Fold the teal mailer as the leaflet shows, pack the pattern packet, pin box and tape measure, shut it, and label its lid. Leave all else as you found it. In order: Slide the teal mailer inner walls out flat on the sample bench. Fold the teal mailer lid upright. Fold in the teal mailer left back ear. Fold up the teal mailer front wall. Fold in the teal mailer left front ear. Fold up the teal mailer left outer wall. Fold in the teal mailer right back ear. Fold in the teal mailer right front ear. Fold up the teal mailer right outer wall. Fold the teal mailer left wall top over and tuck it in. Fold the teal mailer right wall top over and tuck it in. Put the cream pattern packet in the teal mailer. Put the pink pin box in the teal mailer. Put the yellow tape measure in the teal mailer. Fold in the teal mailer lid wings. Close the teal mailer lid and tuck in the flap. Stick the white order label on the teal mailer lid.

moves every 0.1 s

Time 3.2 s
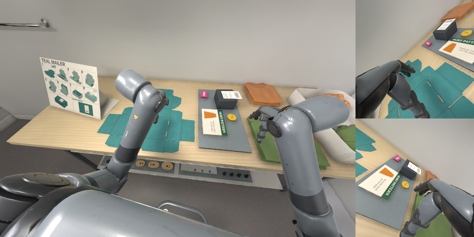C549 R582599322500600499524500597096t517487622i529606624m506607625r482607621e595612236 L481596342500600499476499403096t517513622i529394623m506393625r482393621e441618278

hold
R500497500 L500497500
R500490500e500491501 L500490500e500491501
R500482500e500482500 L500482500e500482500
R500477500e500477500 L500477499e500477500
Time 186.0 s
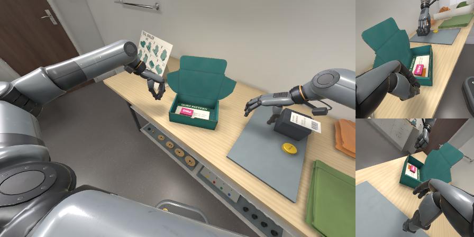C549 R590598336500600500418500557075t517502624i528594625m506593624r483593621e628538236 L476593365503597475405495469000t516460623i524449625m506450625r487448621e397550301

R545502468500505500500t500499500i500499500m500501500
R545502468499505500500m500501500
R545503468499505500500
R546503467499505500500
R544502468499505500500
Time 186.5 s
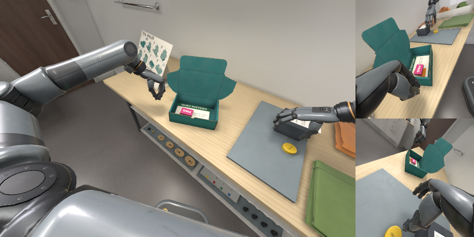C549 R617599317500600500424499565075t517501624i528592625m506593624r483593621e626531218 L476593365503597475405495469000t516460623i524449625m506450625r487448621e397550301

R541502471500505500500m500499500
R528502480500504500500
R512501491
L500500500
hold
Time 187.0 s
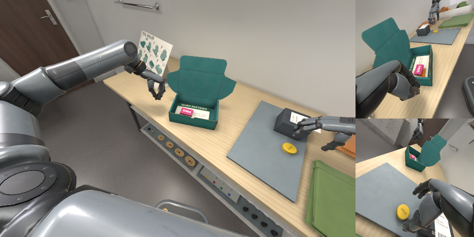C549 R630600308500600501428499570074t517501624i528592625m506592624r483593621e625527213 L476593365503597475405495469000t516460623i524449625m506450625r487448621e397549301

Rr500499500
R499515504t500501500m500499500
R498537509t500499500
R498546509t500501500r500499500
R498541507t500506500i500497500m500498500r500498500
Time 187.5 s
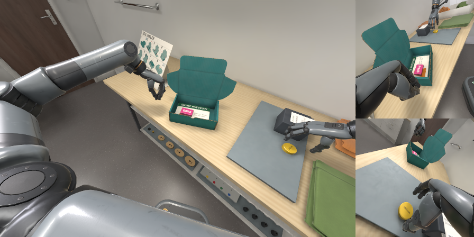C549 R629610311500600500428500569074t517501624i528592625m506591624r483592621e627532218 L476593365503597476405495469000t516460623i524449625m506450625r487448621e397549301

R499531503500500500500t500502500i500498500r500498500
R499525500t500502500
R500516500t500499500i500501500
R500507500t500502500i500499500m500499500
Rt500509500i500495500m500497500r500495500
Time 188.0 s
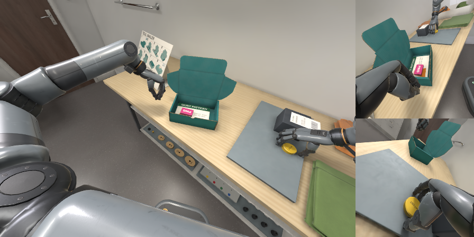C549 R629623312500600500428500569069t517504624i528591625m506590624r484590621e628537221 L476593365503597476405495469000t516460623i524449625m506450625r487448621e397549301

Rt500515500i499492500m500496500
Rt500517499i499492500m500494500r500495500
Rt500517499i500494500m500493500r500497500
Rt501517499i500495500m500493500r500496500
R498504501t501516498i500493499m500492499r501494500
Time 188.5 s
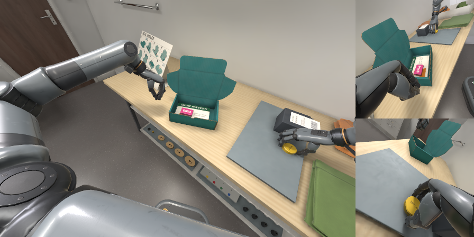C549 R629623312501600500428500569053t517513624i527581625m506585624r484583621e628537221 L476593365503597476405495469000t516460623i524449625m506450625r487448621e397550301

Rt501515498i500493499m500492500r501493500
Rt501515498i499492499m500493500r501494500
R499502500t501515498i499491499m500495500r500495500
R499498500i499491499m500495500r500496500
R499492500t502516498i499491499m500495499
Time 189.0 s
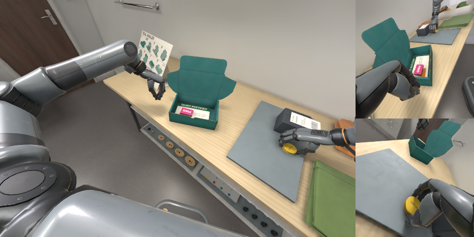C549 R629622312500600500428500569045t516517623i526579625m506578624r485574621e628537221 L476593365503597476405495469000t516460623i524449625m506450625r487448621e397549301

R500483500i499490499m500494499r500498500
R500480500
R499487500
hold
hold
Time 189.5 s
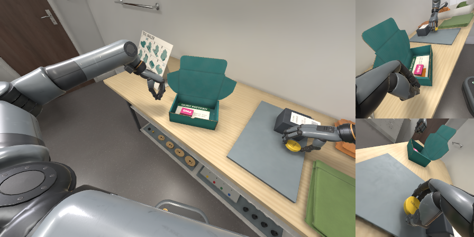C549 R629616312500600500428500569045t516517624i526579625m506578624r485572621e628534219 L476593365503597476405495469000t516460623i524449625m506450625r487448621e397549301

hold
R492478501500498500500
R483458502500497500500
R474456507500496499500
R468468512500495500500
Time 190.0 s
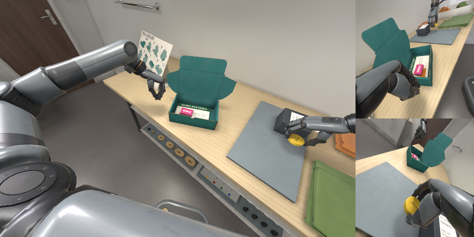C549 R622603313500600500425500567045t516517624i526579625m506578624r485572621e626531217 L476593365503597476405495469000t516460623i524449625m506450625r487448621e397549301

R461482520500495500500
R456493526499495500500e504507521
R452498527499494500500
R451497528501494500500
R451499527501494500500
